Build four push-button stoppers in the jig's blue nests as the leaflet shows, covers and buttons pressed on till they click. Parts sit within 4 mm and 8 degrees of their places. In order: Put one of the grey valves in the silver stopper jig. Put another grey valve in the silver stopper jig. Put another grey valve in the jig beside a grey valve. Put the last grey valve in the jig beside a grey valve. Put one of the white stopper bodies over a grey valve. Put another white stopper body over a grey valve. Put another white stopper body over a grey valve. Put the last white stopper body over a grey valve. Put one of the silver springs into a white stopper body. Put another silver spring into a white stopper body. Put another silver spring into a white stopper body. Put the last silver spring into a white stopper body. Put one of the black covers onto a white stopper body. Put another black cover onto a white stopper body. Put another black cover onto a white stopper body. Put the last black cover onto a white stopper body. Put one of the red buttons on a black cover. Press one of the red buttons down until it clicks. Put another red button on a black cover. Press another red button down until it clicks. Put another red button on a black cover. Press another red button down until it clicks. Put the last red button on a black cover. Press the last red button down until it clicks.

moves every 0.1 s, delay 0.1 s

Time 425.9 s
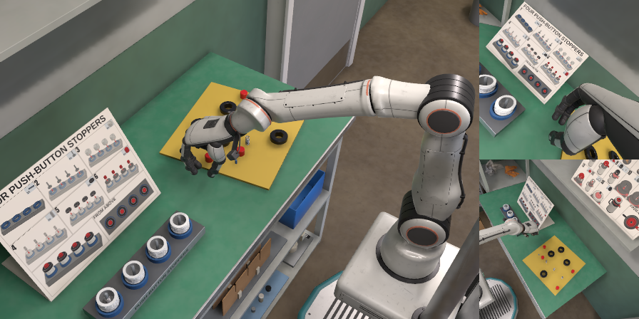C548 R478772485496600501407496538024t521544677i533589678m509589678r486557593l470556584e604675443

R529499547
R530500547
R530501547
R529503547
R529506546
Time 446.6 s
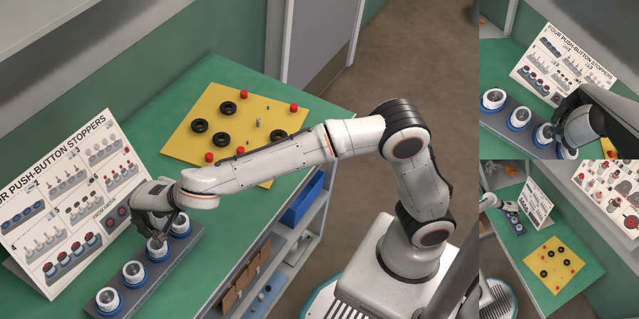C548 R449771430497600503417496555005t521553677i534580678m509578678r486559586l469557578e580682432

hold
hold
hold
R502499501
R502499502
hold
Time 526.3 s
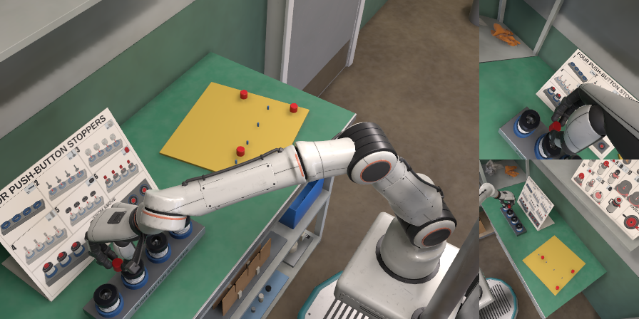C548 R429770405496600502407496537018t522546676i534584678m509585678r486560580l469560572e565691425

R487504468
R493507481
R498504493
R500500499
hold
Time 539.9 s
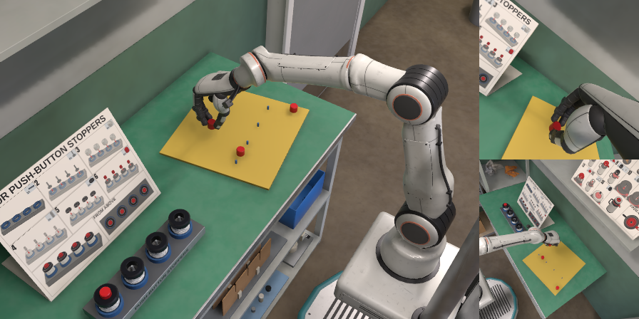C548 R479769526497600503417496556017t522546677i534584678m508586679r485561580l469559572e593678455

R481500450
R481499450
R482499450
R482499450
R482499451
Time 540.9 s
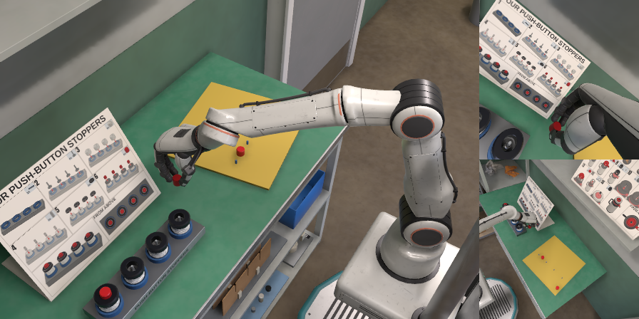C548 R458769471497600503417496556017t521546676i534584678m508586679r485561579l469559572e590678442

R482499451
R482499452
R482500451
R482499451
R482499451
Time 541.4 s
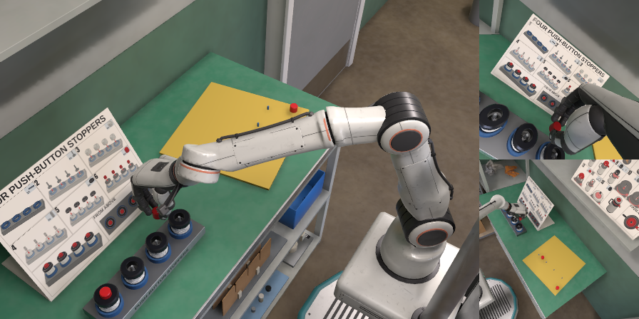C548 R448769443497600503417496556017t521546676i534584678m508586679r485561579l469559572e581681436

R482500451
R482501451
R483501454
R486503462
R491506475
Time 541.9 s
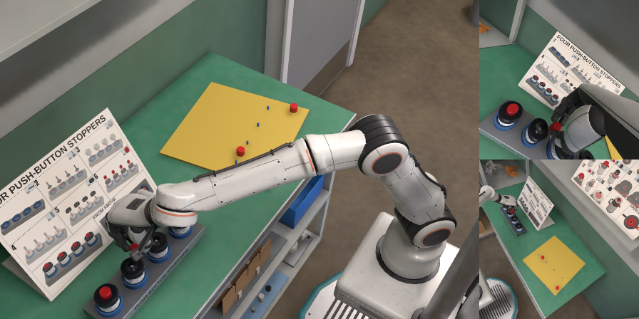C548 R438770417497600503417496556017t521546676i534584678m508586679r485561579l469559572e570688427

R496506488
R500502496
hold
hold
hold
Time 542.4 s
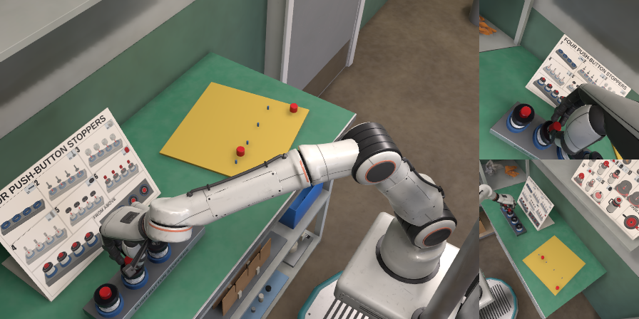C548 R436772412497600503417496556017t521546676i534584678m508586679r485561579l469559572e566690424

hold
hold
R502499502
hold
R501498501
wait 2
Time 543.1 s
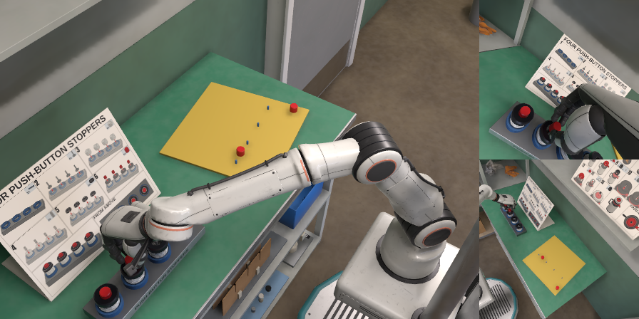C548 R436772412497600502417496556017t521546676i534584678m508586679r485561579l469559572e567690424

R502502500
R503506500
R502508500
R502508500
R501505500
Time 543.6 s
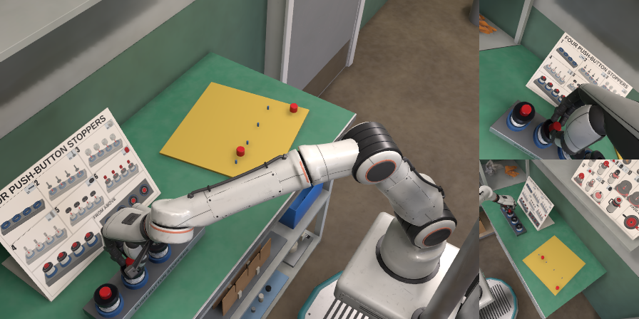C548 R436775412497600502417496556017t521546676i534584678m508586679r485561579l469559572e566690424

hold
hold
Rt500506499i499497499m500495498
Rt500502500i500499500m500498500
Rt500499500i500501500m500501500
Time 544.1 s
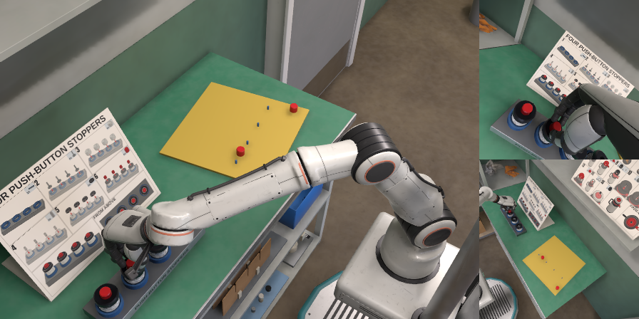C548 R436776412497600502417496556018t521546677i534584678m508586679r485561579l469559572e566690424

Ri500502500m500502500
Rt500498500i500502500m500502500
Rt500498500i500503500m500502500
Rt500494500i500506500m500506500r500499502l500499502
Ri500506500m500506499
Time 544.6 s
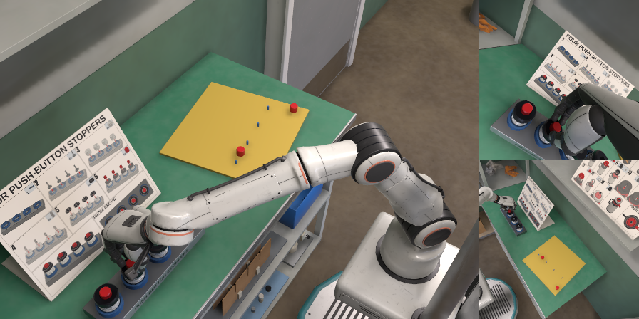C548 R436776412497600502417496556023t521543677i534587678m508589679r485561579l468559572e566690424

Rt500498500m500503499r500497508l501497507
Rt500501500r500498505l501499504
R502497500r501496506l501498507
R502491501m500499500r500498505l501499506
R500485502
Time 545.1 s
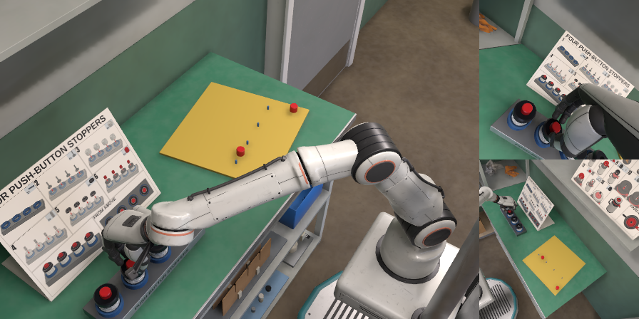C548 R437776412497600502417496556031t521540677i534592678m508593678r486556588l469556580e566690424

R494484507r500500503
R489489513r500501502l501500501
R488498513r500501502
R491505510r500501502
R496507505
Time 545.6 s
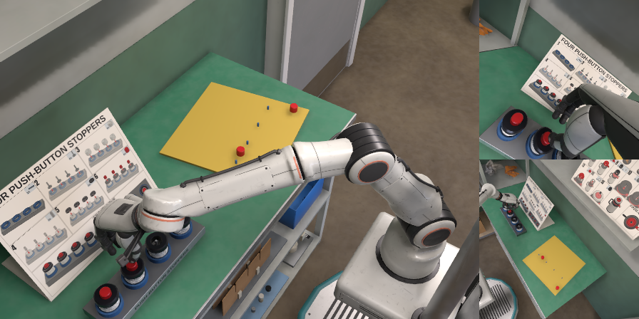C548 R432772416498600502417497556030t521541677i534592678m508592678r486557593l470556584e564692425

R500505502
R502505500
R502507500
R501507500
hold
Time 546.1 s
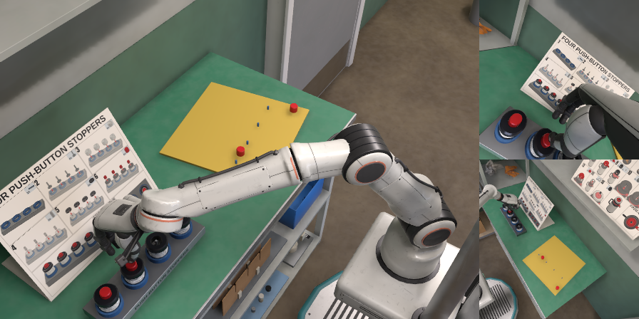C548 R431773417497600502417496556029t521542676i534592678m508592678r486557594l470556584e563693426

hold
hold
R503498502t501495501i499503500m501503500
R506491507
R515489521501499501500t501495500i500502500m500502500
R525491535501498501500t500499500
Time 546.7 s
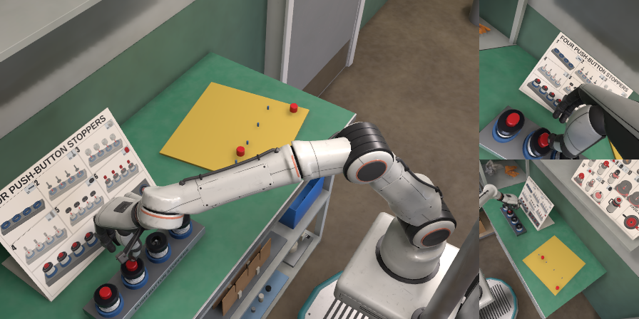C548 R432772420497600502417496556036t522537677i533595678m509595678r486557594l470556584e563692426

R531496543500497500500t500501500
R533498546500497500500
R533498546500497500500
R532498545500497500500
R532499545500496499500
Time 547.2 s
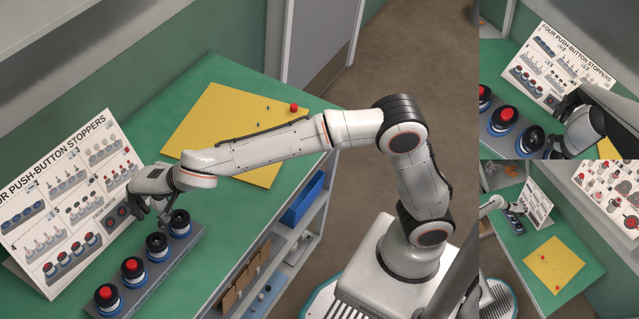C548 R448770444496600502414496550036t522538677i534595678m509595678r486557594l470556584e580681436

R532499546500496499500
R532498546500496500500
R532498546500496500500
R532499546500496499500
R532499546501496499500
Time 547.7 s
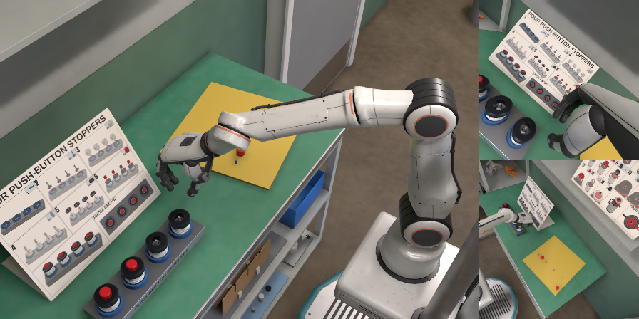C548 R465770469496600501410496543036t522538677i534595678m509595678r486557594l470556584e595676441

R533499546501496500500
R533499545500496500500
R532499546500496499500
R532500546501496499500
R532501546501496499500
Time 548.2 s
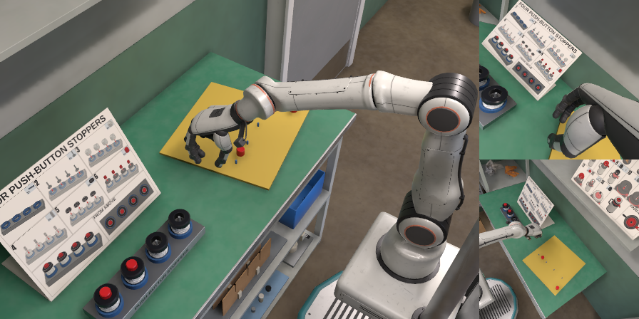C548 R481770494496600501407496535036t522538677i534595678m509595678r486557594l470556584e605675443

R532503546500497499500
R531508544500497499500
R530514543501497500500
R526523537
R520530529
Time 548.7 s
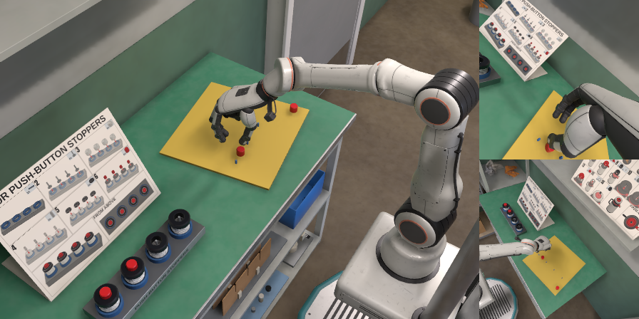C548 R497775518495600501405495530036t522538677i534595678m509595678r486557594l470556584e605675448

R512529516
R506523506501500499500
R502512501
hold
hold
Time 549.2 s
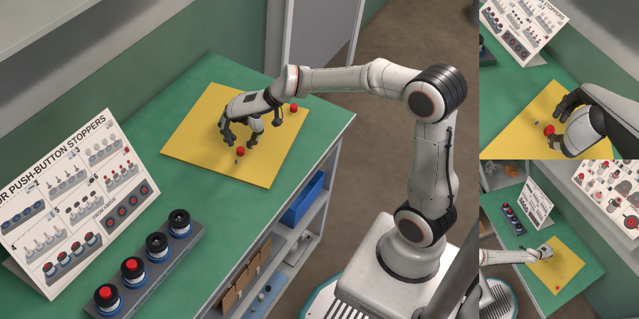C548 R501787525496600501404496529036t522538677i534595678m509595678r486557594l470556584e601676454

hold
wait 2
R501500499
R500500498
hold
hold
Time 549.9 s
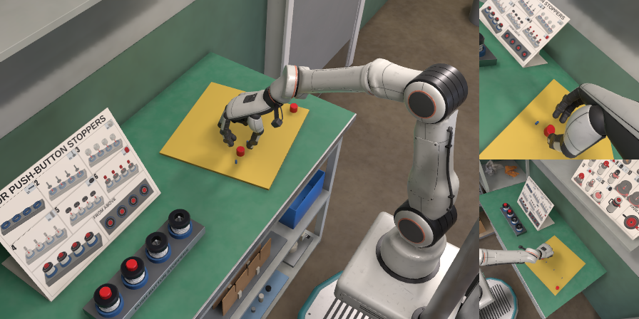C548 R501787524496600501405496529036t522538677i534595678m509595678r486557594l470556584e601676453

hold
R501507500
R501515500
R501517500
R501513500
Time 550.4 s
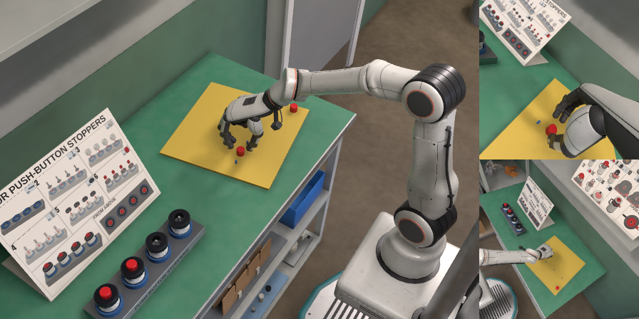C548 R501790524496600501404496529036t522538677i534595678m509595678r486557594l470556584e600677454

R501506500500500500500
R501501500
hold
hold
Rt499504500i500496500m500497500
Rt499507500i500494500m500495500
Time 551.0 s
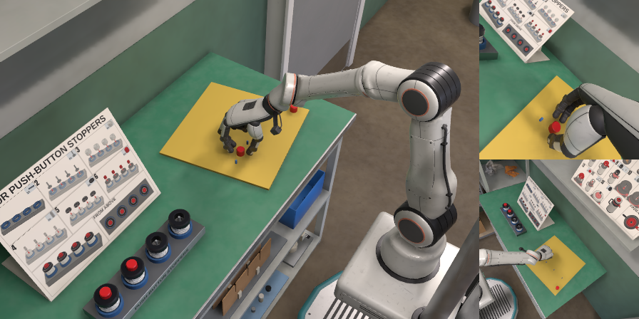C548 R501794524497600501404497529036t522538677i534595678m509595678r486557594l470556584e599677456

Ri500494500m500495500
Rt500506500i500494500m500495500
Rt500506500i500494500m500495500
Rt500506500i500494500m500495500
Rt500502499i499498499m500499499
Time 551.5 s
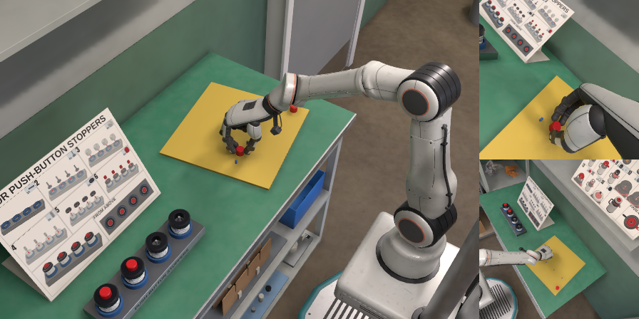C548 R501794524497600501404496529019t521546678i534586679m509587678r486557594l470556584e599677456

Rt501506498i499497499m500498499r500500499l500500499
Rt501510497i499496498m500497498r500500496l500500496
Rt501511497i499495498l501500496
Ri499494498m500495498r500500496l501501496
R501498500r500500496l501501496
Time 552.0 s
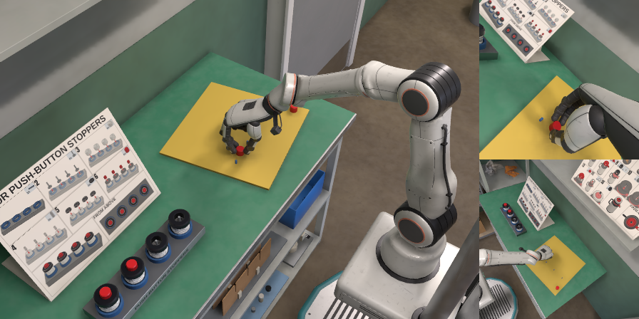C548 R501794524497600501404497529018t521547677i534586678m509587678r486557590l470556581e599677456

R501495500r500500496
R501488499r500501496l500501497
R500479498r500501496l500501497
R497467494
R494460488r499501496l500501497
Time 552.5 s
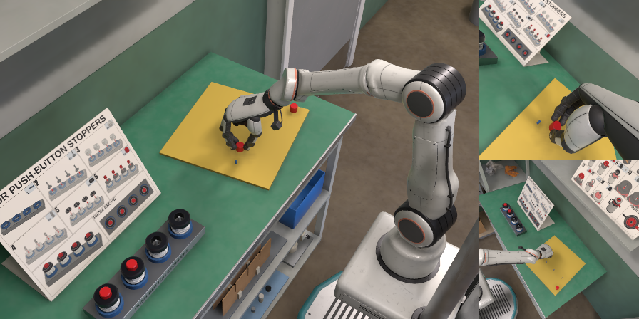C548 R501787524496600501405496529017t521547677i534585678m509587678r486558584l470558575e601676454

R488461477
R481468466
R477477459500502500500r500502499l500501499
R475486456500503500500
R474492454499503500500
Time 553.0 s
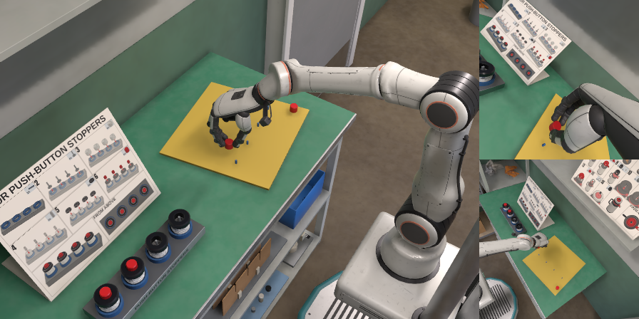C548 R492770508497600502405496532017t521547677i534585678m509587678r486559580l469559573e607674445

R474496454499504501500r499502499
R474498454499505501500
R474499453499505501500
R474500454499505501500
R475499454499506501500
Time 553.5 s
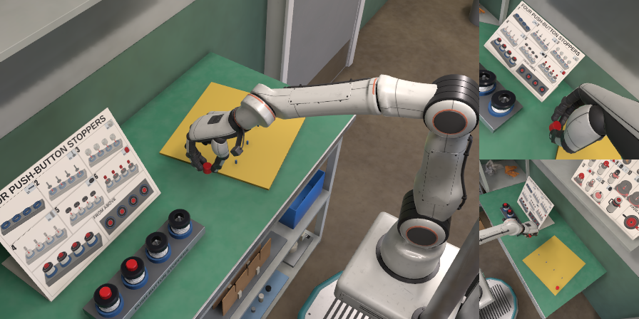C548 R478769482497600502408496540017t521547677i534585678m509587678r485561579l469560572e607674442

R474499454499506500500
R474499454500505500500
R474500454500505501500
R475500454499505501500
R475500455499504501500
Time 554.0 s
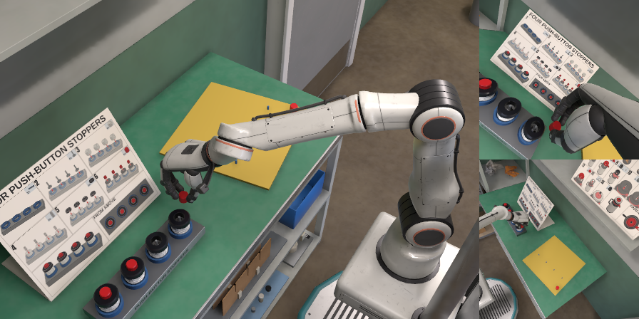C548 R464769457497600503413496550017t521547677i534585678m509587678r485561579l469560572e598676440

R475500455499504500500
R476501458499503500500
R478502461500502501500
R485505472500501501500
R492506483
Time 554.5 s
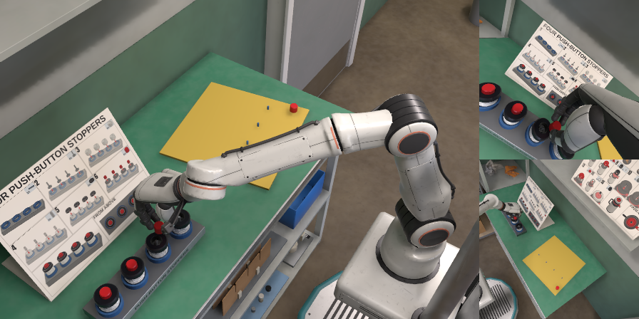C548 R451770433497600503417496555017t521547677i534585678m509587678r485561579l469560572e583680434

R497504494
hold
hold
hold
hold
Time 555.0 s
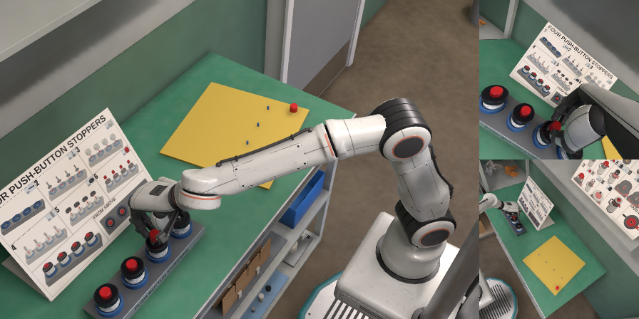C548 R449772431496600502417496555017t521547677i534585678m509587678r485561579l469560572e580681432

hold
R502499501
hold
R502499501
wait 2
R502502500500501499500
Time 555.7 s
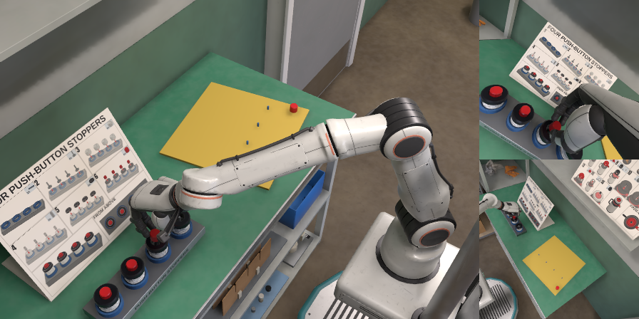C548 R449772431496600502417496555017t521547677i534585678m509587678r485561579l469560572e581681432

R502506500
R502509499
R502508500
R501504500
hold
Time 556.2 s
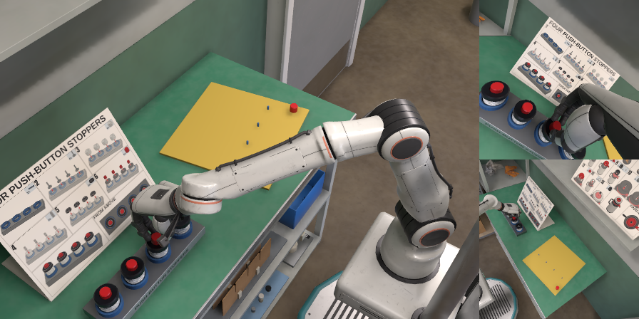C548 R450776431497600502417497556017t521547677i534585678m509587678r485561579l469560572e580682432

R501499501
hold
Rt501507498i499496499m500497499
Rt500502500i500499500m500499500
Rt500499500i500501500m500501500
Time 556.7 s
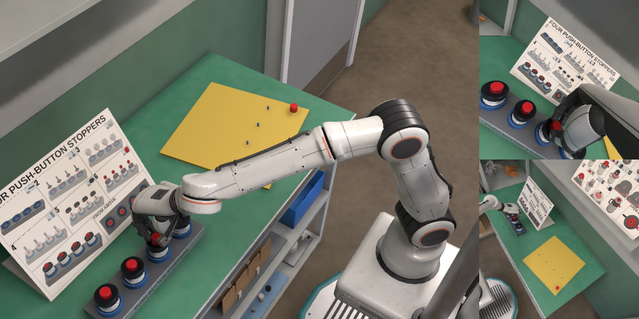C548 R450776431497600502417497556018t521547677i534586678m509587678r485561579l469560572e579682432

Rt500499500i500501500m500501500
Rt500498500i500502500m500502500
R501499500t500498500i500503500m500503500
Rt500495500i500505500m500505500r500499502l500499502
Rm500503500l500500504
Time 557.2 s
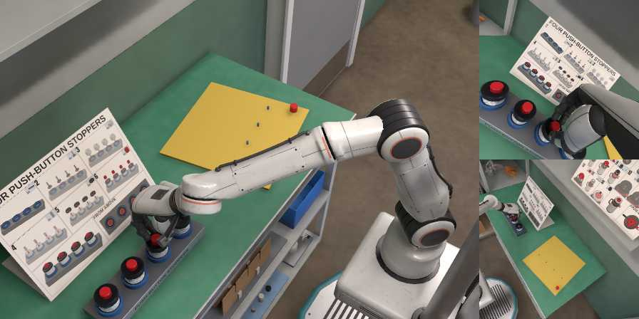C548 R450776431497600502417497556024t521544677i534589678m509590678r485561580l469560572e579682432

Rm500501500r500497508l500498505
Rr500498505l502497508
R501498500r501496506
R501491500r501498505l500500504
R500485502l500500503
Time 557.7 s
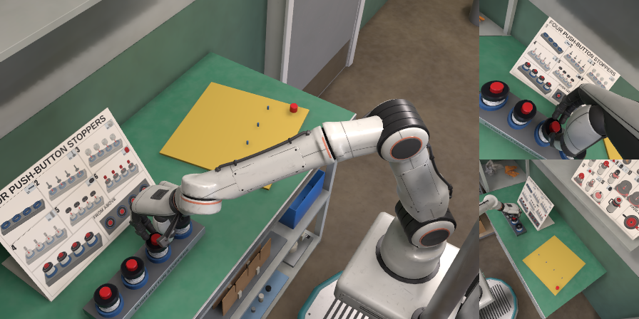C548 R450776431497600502417497556031t521540677i534592678m509592678r486556588l470556582e579682432

R494484507r500500503
R488490513r499501502
R487498513r499501502l501499501
R491505510
R496507505
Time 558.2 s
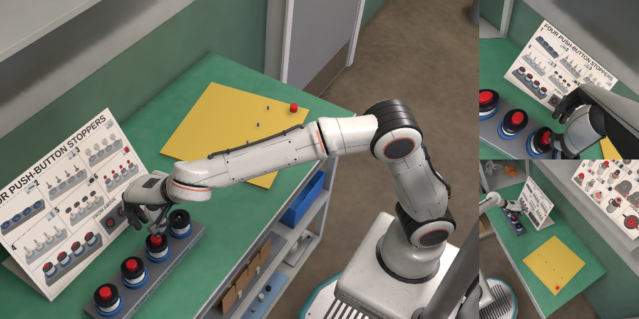C548 R444772435498600502417497556031t521540677i534592678m509592678r486557593l470556584e577683433

R500506502
R501505500
R501507500t501500500
R502507501
R502507501t501500500
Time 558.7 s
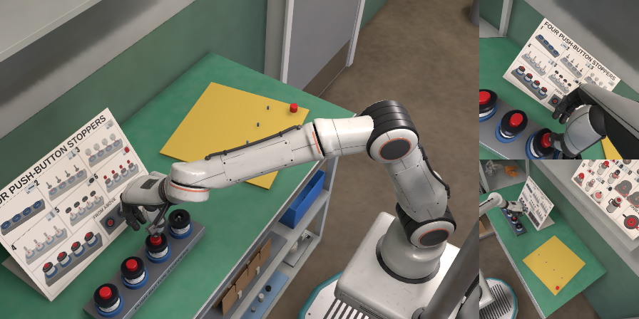C548 R443773436497600502417497556030t521541677i534592678m509592678r486557593l470555585e575684433

hold
hold
R503498502t501497500i499502500m500502500
R506491506t501495500i499503500m500503500
R515489520
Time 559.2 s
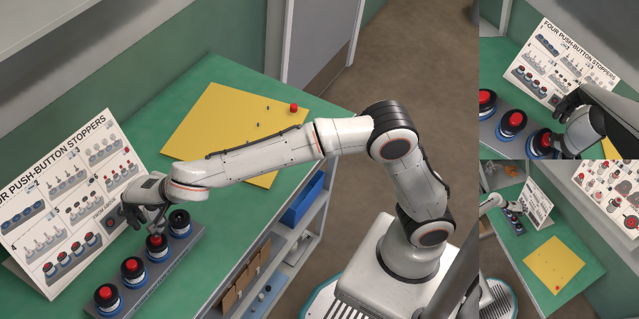C548 R444773436498600502417497556032t521540677i534593678m509593678r486557593l470555585e575684433

R526492534t500499500
R533496541
R534497542
R533498543
R534499544
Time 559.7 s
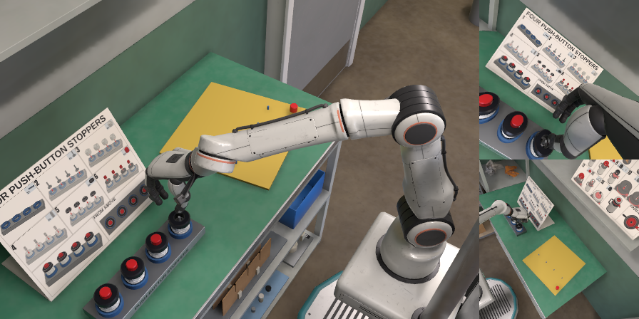C548 R458770456497600502417496556036t522538677i533595678m509595678r486557593l470555585e588678438

R534499543
R533498542
R533499544501500500500
R534499544
R534499543
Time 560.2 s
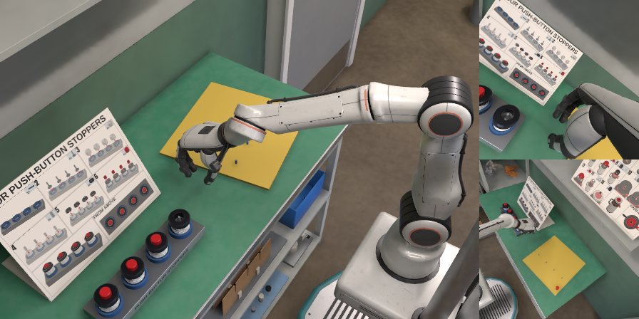C548 R475770480496600502417496555036t522538677i533595678m509595678r486557593l470555585e603675441

R534499543
R533499543
R534499544
R533499543
R533500543
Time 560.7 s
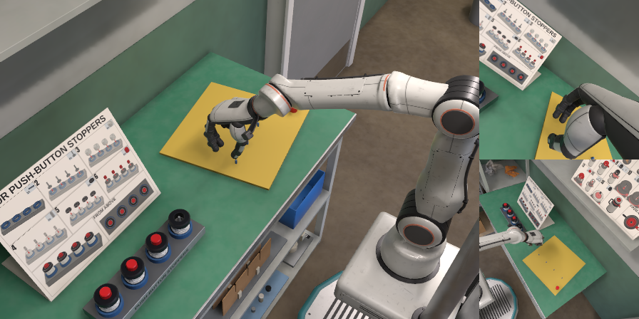C548 R493770503496600502417496555036t522538677i533595678m509595678r486557593l470555585e611674441

R533500543
R534499543501499499500
R534499543
R533500543
R533500542
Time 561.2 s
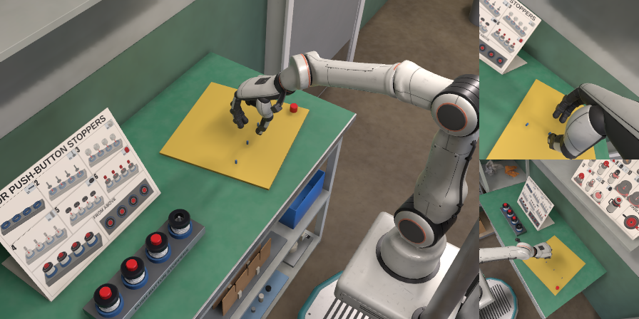C548 R511770527496600501416496554036t522538677i533595678m509595678r486557593l470555585e612674442

R533500542
R534499543
R534500543
R534502543
R533504542
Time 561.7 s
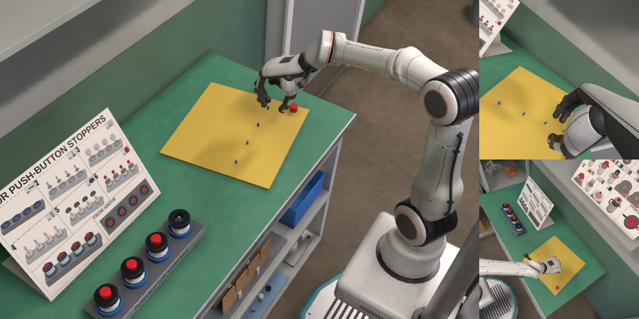C548 R528770551496600501416496554036t522538677i533595678m509595678r486557593l470555585e609675449

R532508542
R531514539
R526523533
R521529526
R512529515
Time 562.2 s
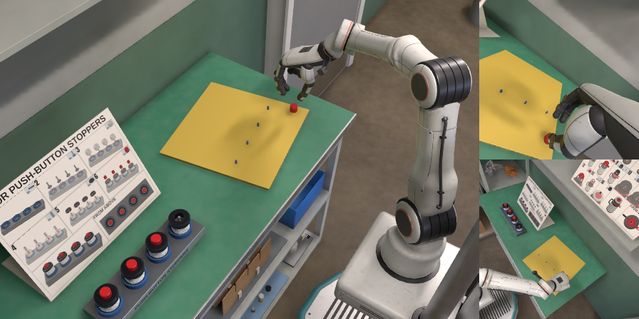C548 R544778572496600501416496554036t522538677i533595678m509595678r486557593l470555585e607678464

R505522505
R501511500
hold
hold
hold
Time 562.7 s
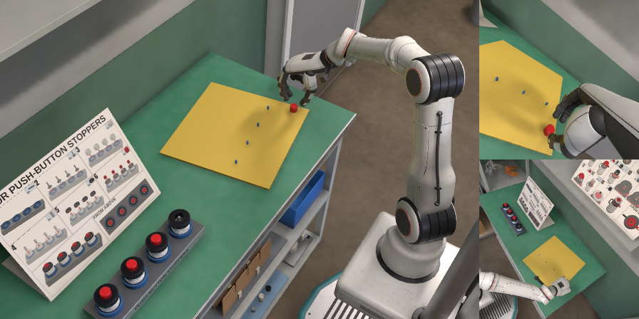C548 R546786575496600502416496554036t522538677i533595678m509595678r486557593l470555585e606680471

hold
hold
R499500498
hold
R499499498
hold
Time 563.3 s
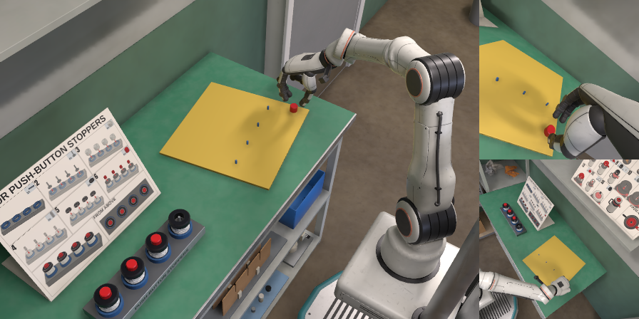C548 R546787575497600502416496554036t522538677i533595678m509595678r486557593l470555585e606680470

hold
hold
R501508499
R501515500
R501517500
R500513500500500500500
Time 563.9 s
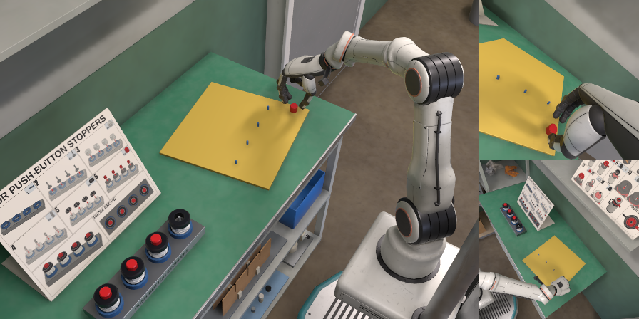C548 R545790575497600502416496554036t522538677i533595678m509595678r486557593l470555585e606681472

R500508499
hold
hold
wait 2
Rt500505500i500494500m500495500
hold
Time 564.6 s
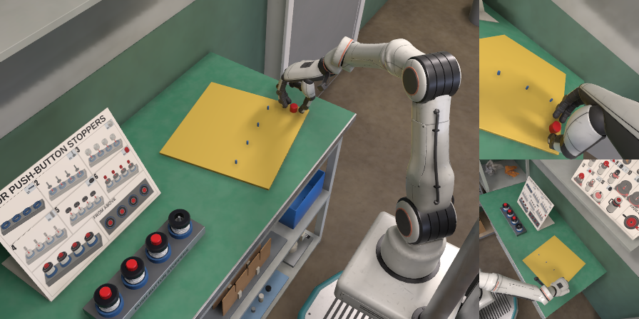C548 R545794575497600502416496554036t522538677i533595678m509595678r486557593l470555585e605682473

Rt500505500i500493500m500495500
Rt500504500i500493500m500495500
Rt500504500i500493500m500495500
Rt499504500i500493499m500495500
Rt500499500i500498499m500494500
